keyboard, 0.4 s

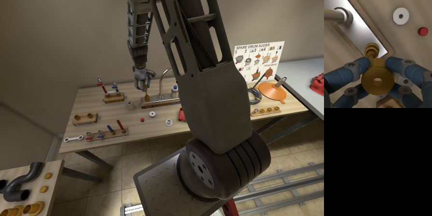R -113 539 559, 0 100 0, -44 0 -90, 18, tips 19 -17 145, 18 17 145, -18 16 146, -18 -17 145. Base. Head -28 54. Camera 721, 0 81 59, 100 0 0

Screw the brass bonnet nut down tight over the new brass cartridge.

> d6 f36 w10 q7 x15
